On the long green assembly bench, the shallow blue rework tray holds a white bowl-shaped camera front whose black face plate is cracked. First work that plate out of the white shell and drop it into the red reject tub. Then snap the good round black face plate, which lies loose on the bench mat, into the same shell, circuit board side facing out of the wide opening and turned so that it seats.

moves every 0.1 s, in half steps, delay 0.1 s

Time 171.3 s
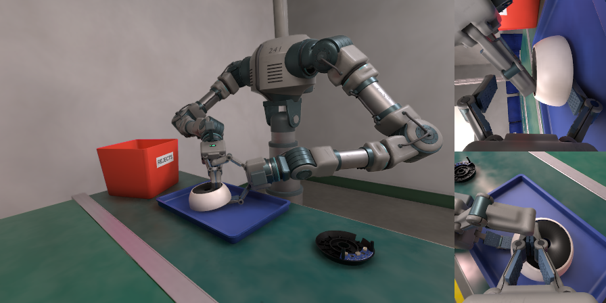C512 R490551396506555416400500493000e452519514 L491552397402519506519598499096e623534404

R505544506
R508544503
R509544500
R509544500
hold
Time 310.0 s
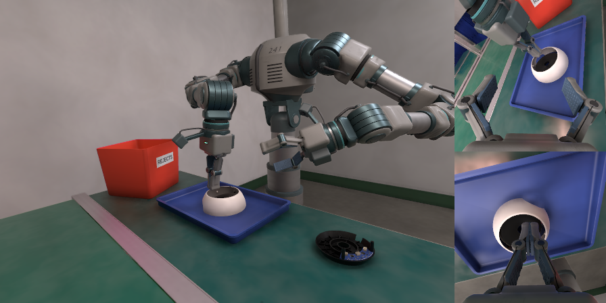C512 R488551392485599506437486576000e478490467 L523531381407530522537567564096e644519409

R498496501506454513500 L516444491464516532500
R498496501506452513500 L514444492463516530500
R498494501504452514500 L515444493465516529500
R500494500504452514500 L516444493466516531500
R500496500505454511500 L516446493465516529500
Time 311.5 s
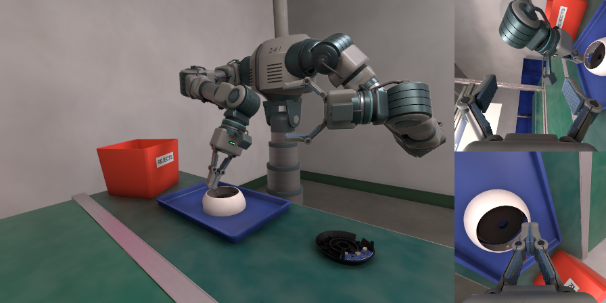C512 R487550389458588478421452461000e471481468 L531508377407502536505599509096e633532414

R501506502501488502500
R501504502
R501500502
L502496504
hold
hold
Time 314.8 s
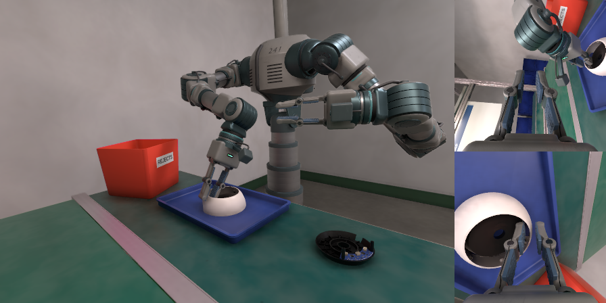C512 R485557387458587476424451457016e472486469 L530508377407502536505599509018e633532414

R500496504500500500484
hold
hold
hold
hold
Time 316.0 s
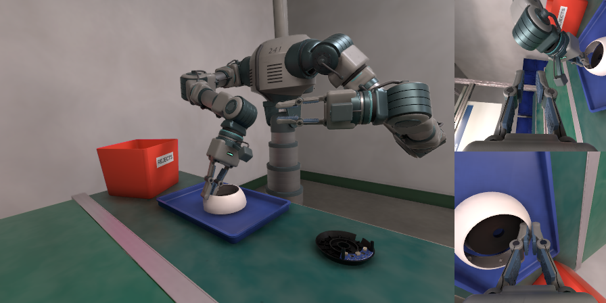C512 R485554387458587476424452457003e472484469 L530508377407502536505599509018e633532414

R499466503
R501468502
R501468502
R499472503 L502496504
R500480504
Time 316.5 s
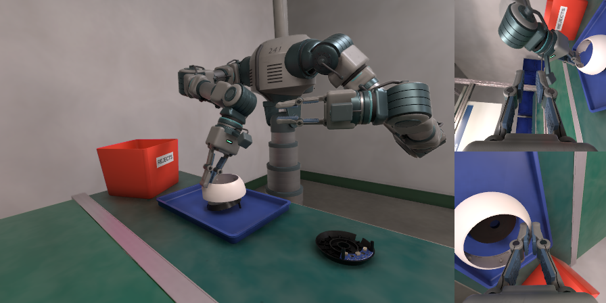C512 R485546387458587476424451457003e470480469 L530508377407501536505599509018e633532414

R502488504
R501492502
hold
hold
hold
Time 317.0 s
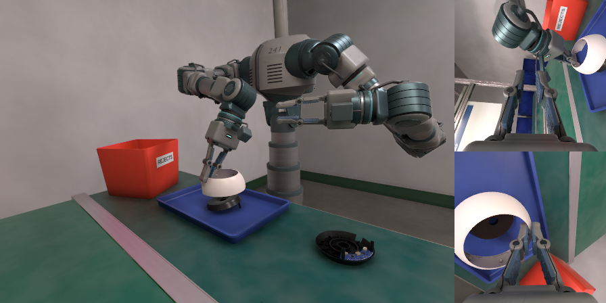C512 R485545387458587476424452457003e470479469 L531508377407502536505599509018e633532414

R500492504500500496500
R500486504498502490500
R498478505496506482500
R496472506497508475500
R496470506497508469500
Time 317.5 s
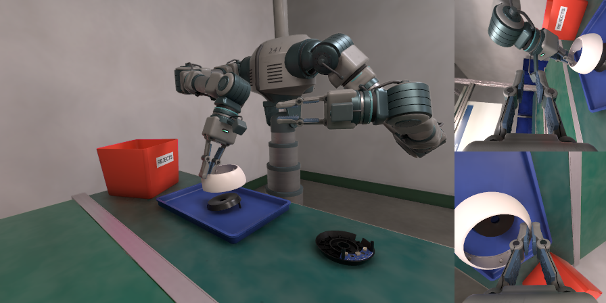C512 R484541387468592476417461460003e466478472 L531508377407502536505599509018e633532414

R494470507496510462500
R497474508495512460500
R497478508495512460500
R499482507496512462500
R501482506495512460500 L499496503
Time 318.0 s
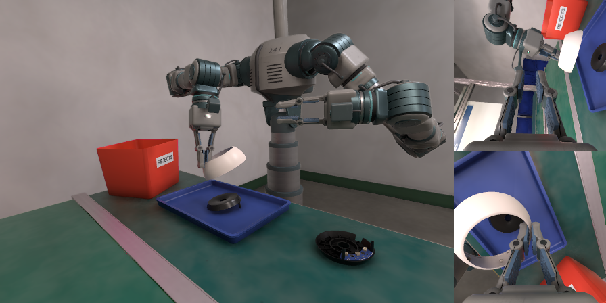C512 R483535389499597474405491471003e458482479 L531508377407502536505599509018e633532414

R501484508495512460500 L495496504
R501486506496510462500 L490496507
R503486507496510462500 L481496511
R505486506495512460500 L474496514
R505488506495512460500 L468496517
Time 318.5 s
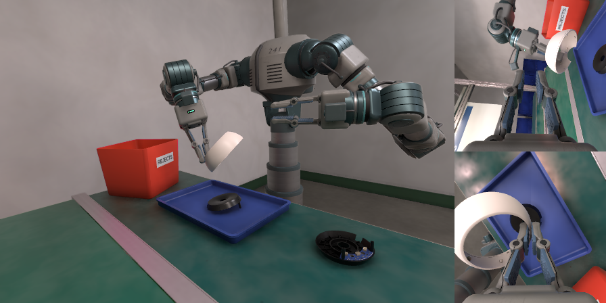C512 R484532390531590469405526481003e453489486 L526507378407502536505599509018e631533412

R507488506495512460500 L463496519
R507486506496512462500 L460496518
R509486505494510463500 L462494517
R509488505495510465500 L466494518e486496480
R507490506496508471500 L472496515
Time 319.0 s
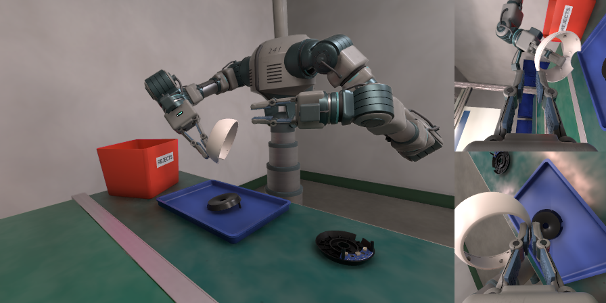C512 R486529390556573461418557488003e452498492 L516507383407501536505599509018e627534408

R506492504497506479500 L481496511
R506494504498504486500 L488496508
L494496505
hold
hold
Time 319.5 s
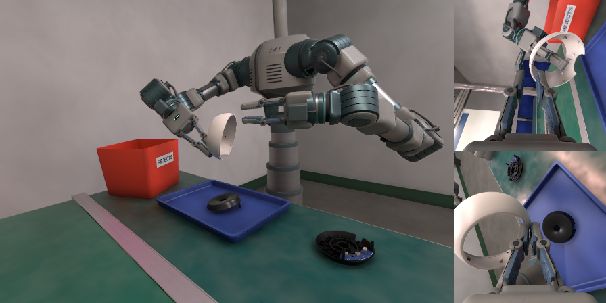C512 R487529391563566458425565490003e453502494 L513507384407501536505599509018e626534407

hold
L498496505499500498500
L491496509498500496500
L483494512499498494500
L481494515499498494500
L479494516499496494500
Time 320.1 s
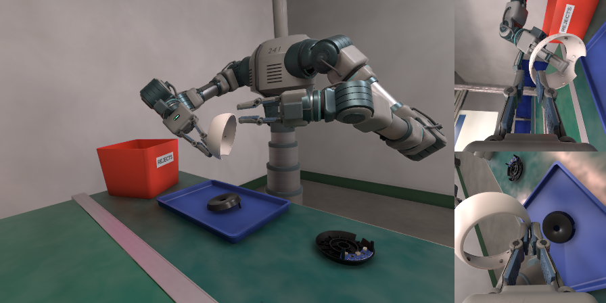C512 R487529391563566458425565490003e453502494 L509507386406505535509599509018e626532404

L478494514499496494500
L478494514498498495500
L481496511
L483498510
L484498509
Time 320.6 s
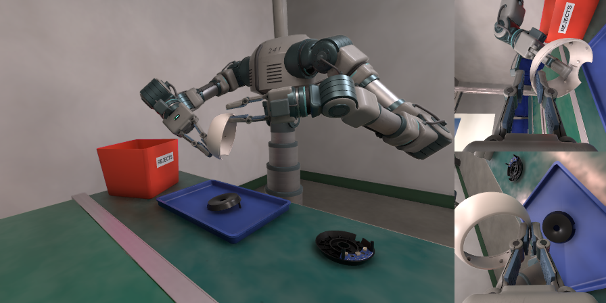C512 R487529391563566458425565490003e453502494 L503506388406509533512599508018e624530399

L488498508
L492498506
hold
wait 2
L500498504500500500482
hold
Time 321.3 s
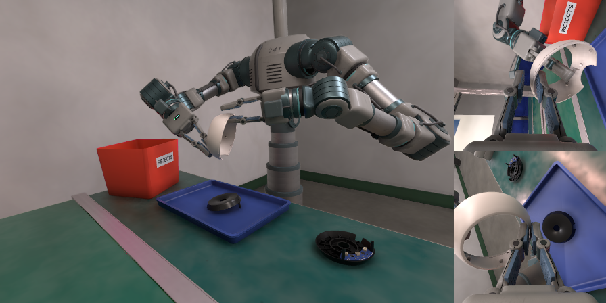C512 R487529391563566458425565490003e453502494 L501507389406509533512599508018e622530399

hold
L501498502
hold
hold
hold
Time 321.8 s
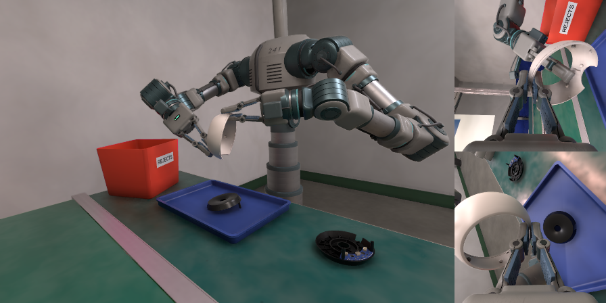C512 R487529391563565458425566490003e453502494 L501507389406508533511599508005e622531399

R497496503501500502510
hold
hold
hold
hold
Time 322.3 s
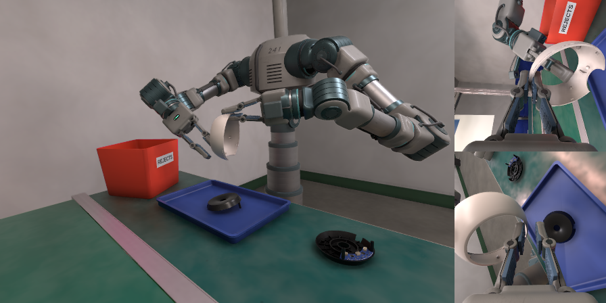C512 R487529391563566458425565490016e453502493 L501507389406509533512599508004e622530399

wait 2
R500494504
R494490507
R486482513
R481476517
R478474519
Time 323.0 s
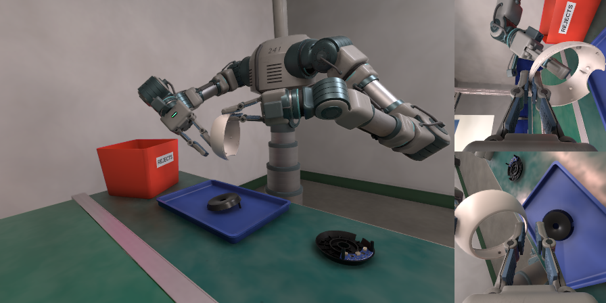C512 R484526393562566458425565491016e451500495 L501507389406509533512599508003e622530399

R481476517
R486480513
R491486509
hold
hold
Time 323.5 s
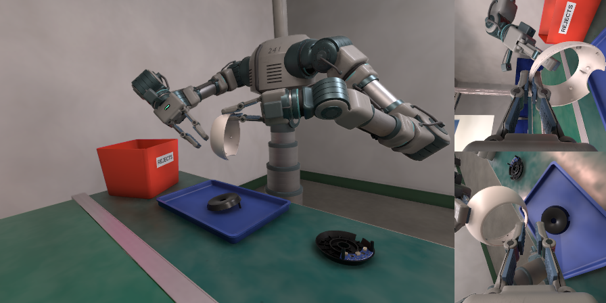C512 R480522395563566459425565490016e449499497 L501507389406509533512599508003e622530399

hold
R502496504498500501540 L500496500503500497500
R502496504498500501540 L500496496507500492500
R502498504500500500540 L500498491513498485500
R501498502500500500540 L500500485518496481500
R501496502500500500540 L497500479522496477500
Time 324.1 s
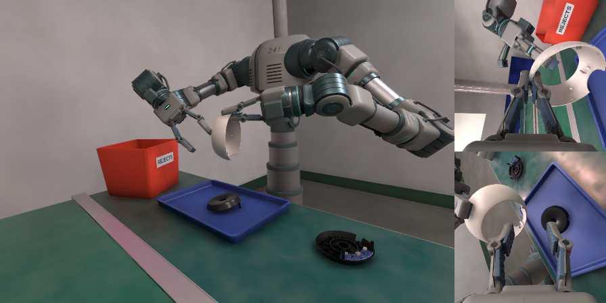C512 R480522395562566458425565490070e449499497 L501507386407515533522596518003e623526394

R502496504500500500526 L498502477525496473500
L498504477526494471500
L501504478526492471500
R499496503 L501504478526492471500e499448459
L501506478526492471500e495450460
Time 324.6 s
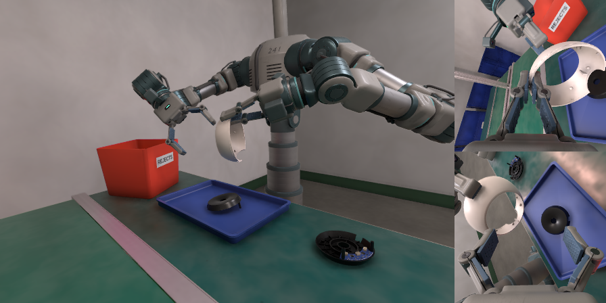C512 R480522395562566458425565490096e449499497 L501509380411531534543580542003e623514383

L503506477525490469500e493456466
L505506478523488470500
L505506478523486470500
L506508480524486471500
L507510481523484472500
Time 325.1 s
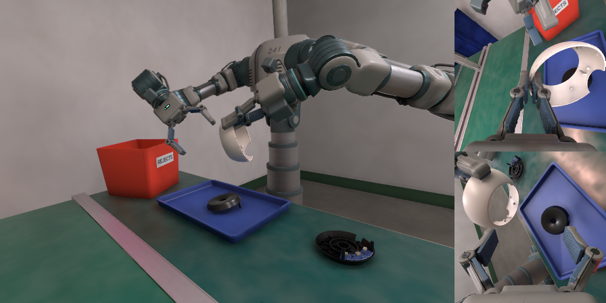C512 R480522395562566458425565490096e449499497 L501512373418546534556553564003e622503376

L509510481522484470500
R498496505498498501500 L511510480522484470500
R496496506497494503500 L511510482522482470500
R496498506497490508500 L514512483520480471500
R498500505496486511500 L514512483520480471500
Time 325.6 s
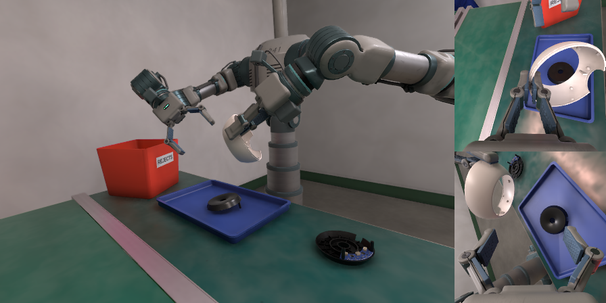C512 R480522395562567460423563486096e449498497 L504516367427561532554522581003e620496372

R502508505495482513500 L516512482517480470500
R506514504496480515500 L517512484517478470500
R512520501494478516500 L517512484517476470500
R515524500494478516500 L519514485516476473500
R517524499494478516500 L520514486514476474500
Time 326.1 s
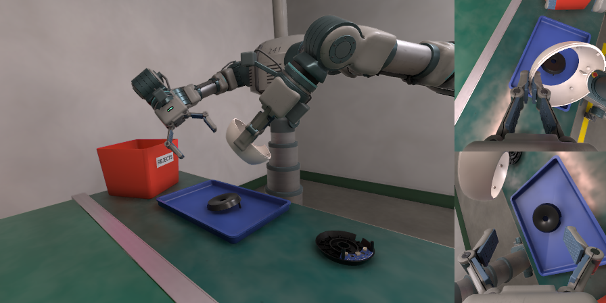C512 R482527395560574468420551468096e451497493 L508520361439573530538494592003e617493369

R514524498494478516500 L523514487514476472500
R515524500494478516500 L523512487514474472500
R515524500494480516500 L521512488514474472500
R517526499494480516500 L523512487512472473500
R516524497494478516500 L524512489509472472500
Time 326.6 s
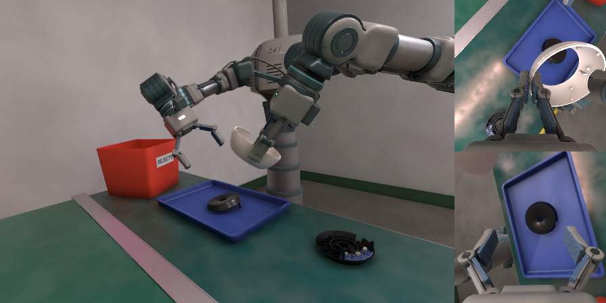C512 R486535394554581476422537450096e454496488 L514525357452584527510475596003e615491368

R514524498495478518500 L524510491507472473500
R515524500494480516500 L524508491508470474500
R515526500494480516500 L524508491508470474500
R517524499494478516500 L523508492506470475500
R514524498494478516500 L524508494504470474500
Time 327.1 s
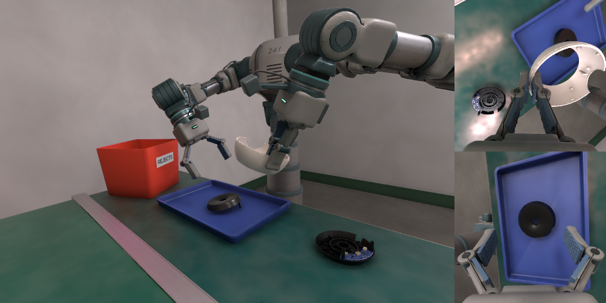C512 R490543393545587482429522433096e458496483 L521529354467592523476469592003e614490367

R514524498494480516500 L524506496504468474500
R514524498492480517500 L524504496504468474500
R513524499492478517500 L524504496502468475500
R513526499494478516500 L523504496500468476500
R513526499494480516500 L521504497500468476500
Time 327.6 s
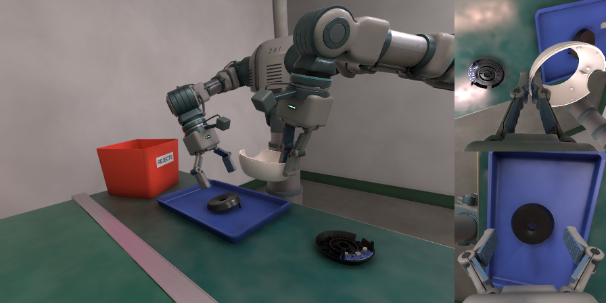C512 R493550391535592484442508419096e462496480 L527531352483597518443475579003e612490367

R511522500495482513500 L519504498499472478500
R506518499497484512500 L515500500499476483500
R504512500498488510500 L512500501499482487500
R503506501496492506500 L508498503499488492500
R503502503
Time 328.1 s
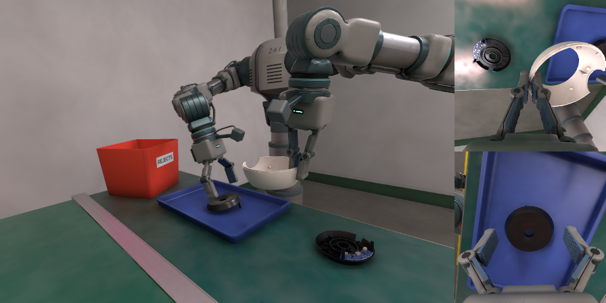C512 R495556390527595486453500412096e465497477 L531532351494599515426485565003e610491366

L502496504
hold
L501496502
hold
R500502504
R500508504500498500500
R501516506
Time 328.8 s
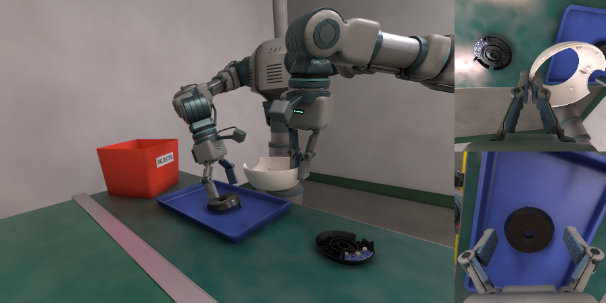C512 R495557391527595485453500412096e465498478 L531532351494599515425486565003e610490366

R503520507500498500500
R502522505500498500500
R502518504
R500516504
R500514504
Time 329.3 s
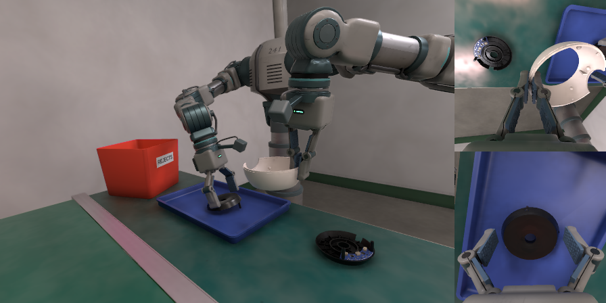C512 R495563391528595486455500411096e467500478 L531532351494599515425486565003e610490366

R501510502
R501506502
hold
hold
hold
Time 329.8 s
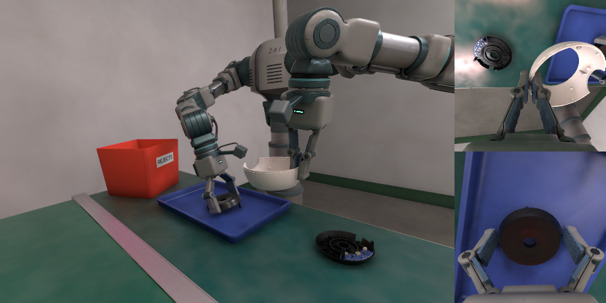C512 R495565391528595486455500411096e468501477 L531532351494599515425486565003e610490366

hold
R502498504500500500489
hold
hold
hold
R499492503
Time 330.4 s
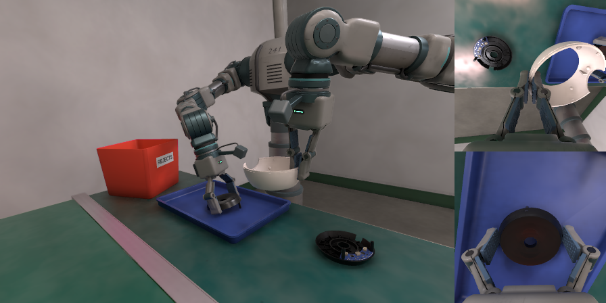C512 R495565391528595486455500411091e468501477 L531532351494599515425486565003e610490366

R499484503498500501493
R501474502498500501504
R502468504500500500500
R502464504
R500466504
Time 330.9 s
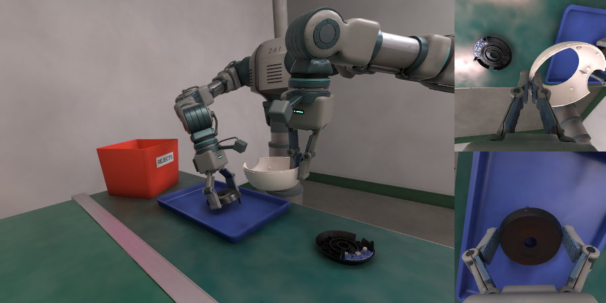C512 R495560391527595486455500411091e466499478 L531532351494599515425486565003e610490366

R500472504
R501480502
R501488502
hold
hold
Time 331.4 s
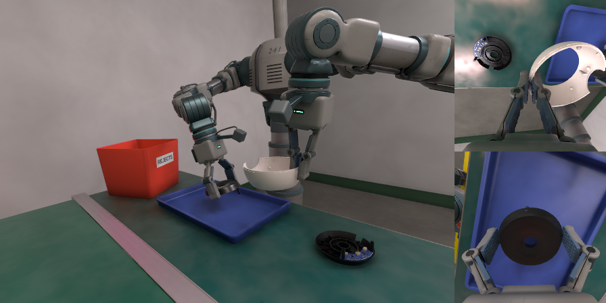C512 R495556391528595486455500411091e465497478 L531532351494599515425486565003e610490366

hold
R498484505500502500500
R497470508500506500500
R494450511497510499500
R489434514497512499500
R480418520499516498500
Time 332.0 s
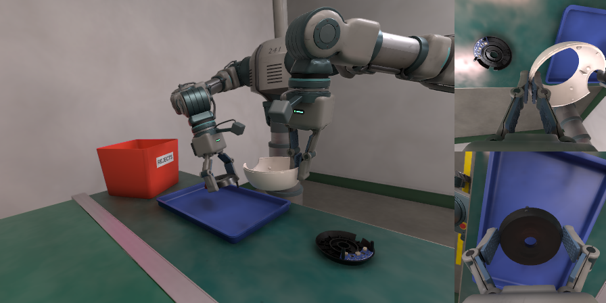C512 R494548392527595483450499413091e460493480 L531532351494599515425485565003e610490366

R474412525499520498500
R464416532498520496500 L498498505
R454422539498520496500e462478537 L494500511
R445430547499520498500 L482504524
R438436552499520498500 L469510538
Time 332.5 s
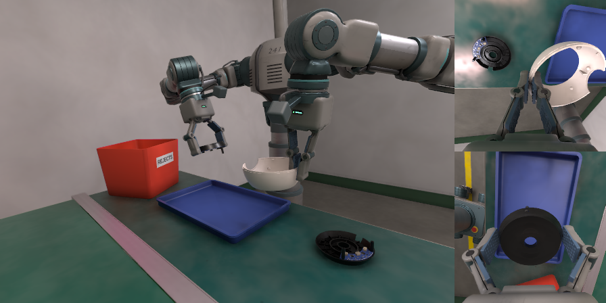C512 R484527400525594477435499424091e448485491 L530533352494599515425486565003e608492366

R434444554498520496500 L456516553
R430454554498520496500 L447520562
R426466555499520498500 L444522565
R424474559499520498500 L446524564
R422484560499520498500 L448524563
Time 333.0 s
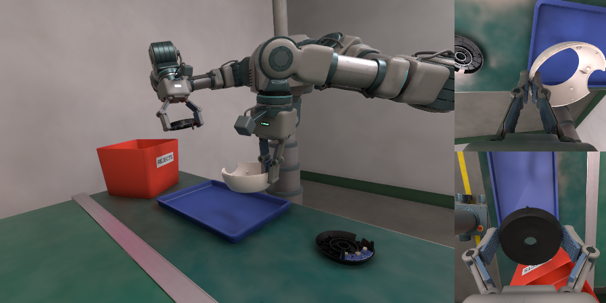C512 R465515414522593470422499438091e438481509 L516539367494599515425486565003e596501367

R422490560497520497500 L449524561
R423496557497520497500 L456530553
R425502556499518498500 L465536544
R433520550500516500500 L474540534
R442538542500514500500 L479540527
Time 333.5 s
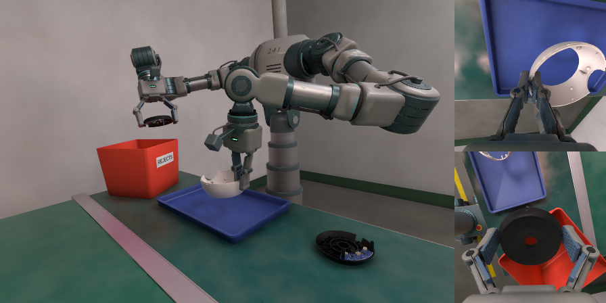C512 R444514429519592465412500453091e433483528 L504548380494599515425486565003e585510370

R455560531499510498500 L486534522
R466576522 L490528516
R478578514498502501500 L494522507
R487568510 L499516503
R494548507 L503510503
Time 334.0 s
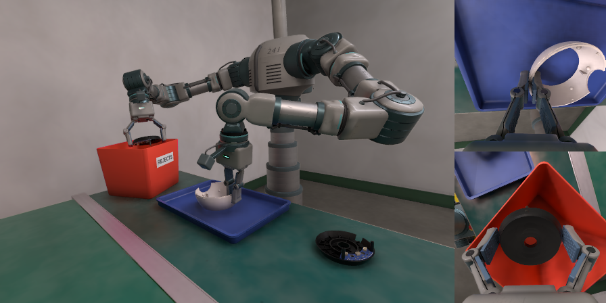C512 R434533435517591463409500458091e434492535 L501557384494599515425486565003e583514372

R499530503 L503504503
R503514501
hold
hold
hold
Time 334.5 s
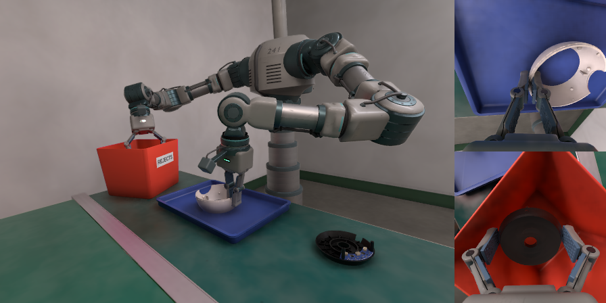C512 R433539435517591463409500459091e435494535 L501558384493599515425485565003e584514372

R501496502500500500510 L501498502499500498512
hold
L501496502
hold
L502488499
R502496504 L502480499
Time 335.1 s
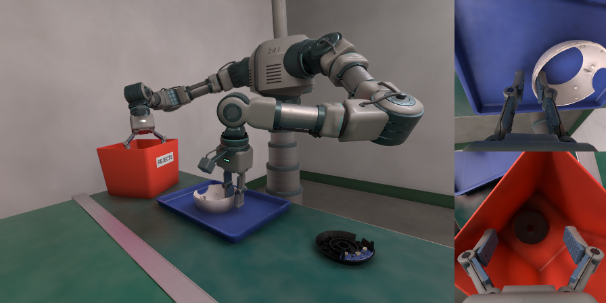C512 R433539435517591463409500459096e435494535 L501558384494599515425485565018e584514372

R502486504 L503468497
R501474502 L505458496500502500500
R501456502 L507456492500506500500
R501442502 L512460488500514500500
R501432502 L522468481498528501500
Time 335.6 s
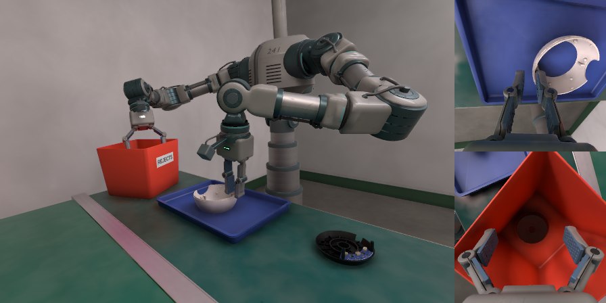C512 R433532436517591463409500459096e434490535 L502549382494599515427486567018e584509370

R505430502500502500500 L530474475496540502500
R519434502497506499500 L535480471497546503500
R533442505495510498500 L538484467497548503500
R553450505492516497500 L538484467496548502500
R568456504488520499500 L537482470496550502500
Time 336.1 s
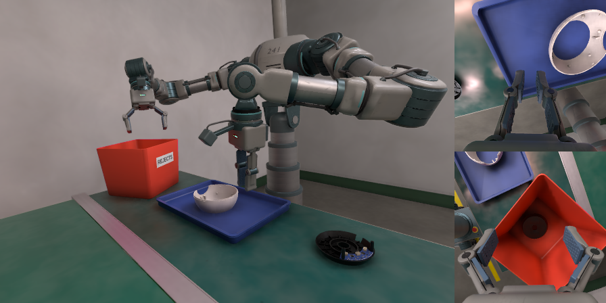C512 R438516436515590459407500464096e432484537 L511544374497599513459487590018e592503367

R577460505488522497500 L537484470497550503500
R579462506487522495500 L537484470497548503500
R575464505487522495500 L539484469496548502500
R569468506488522497500 L538484467496550502500
R553474505492516497500 L536486468496550502500
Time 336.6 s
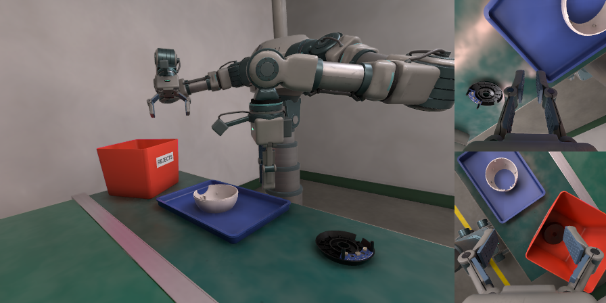C512 R459506437508584446401499484096e432483539 L521540365501599511504489599018e600496365

R535482504495510498500 L536492468497550503500
R517490503 L536498468497550503500
L536504468496550502500
L537506470496550502500
L537506470497550503500
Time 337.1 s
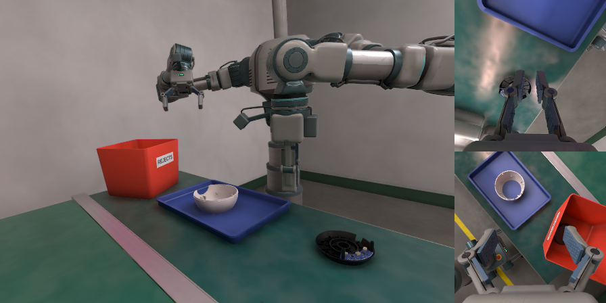C512 R465503437505582443400500491096e432483538 L530541356502600507549493587018e609490366

L537506470497550503500
L538508467495550502500
L538508467495548502500
L539512469497548503500
L539520469497548503500
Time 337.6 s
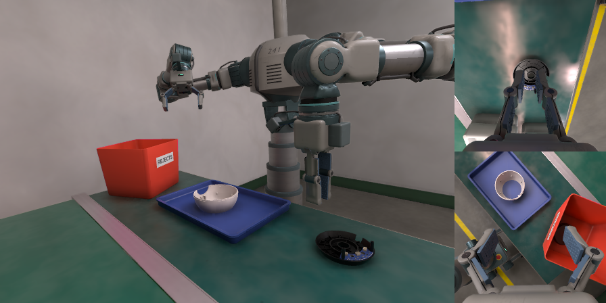C512 R465503437505582443400500491096e432483538 L541544347502600502583497556018e618483367

L535526471496544502500
L528524479496534502500
L520518486498522501500
L511508495
L504500500500502500500
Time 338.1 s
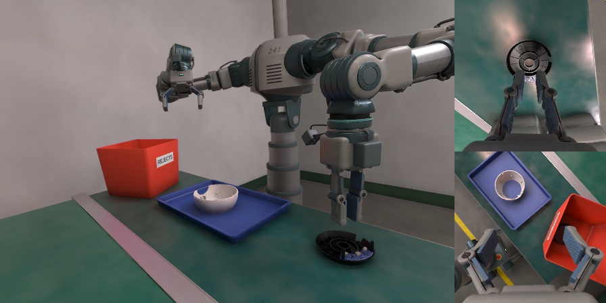C512 R465503437505582443400500491096e432483538 L548550340500600500596500528018e621481369

hold
hold
L500496504498500501534
hold
hold
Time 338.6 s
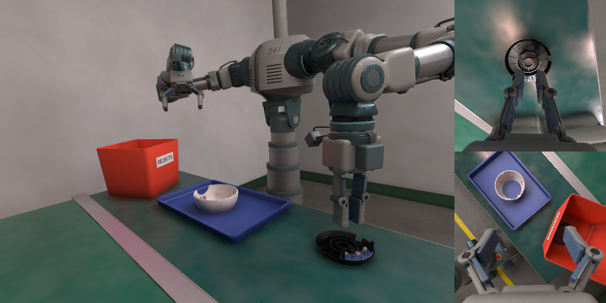C512 R465503437505582443400500491096e432483538 L548550341500600500596500527028e622481369

L501496502
hold
hold
L499500503
L497508503
L496520506
